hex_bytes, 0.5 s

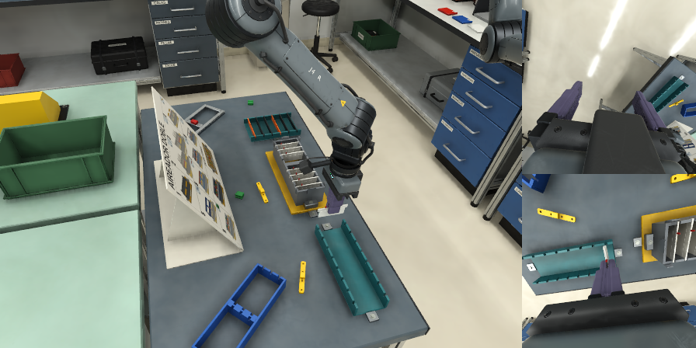R 185 673 622, -5 100 -2, -26 0 97, 2. L 587 478 587, 0 100 0, -83 0 -55, 94. Base. Camera 1631, 1 67 74, 100 -1 0

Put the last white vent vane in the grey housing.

845DBF7A87F7851805FFF800800800800800800000800800800
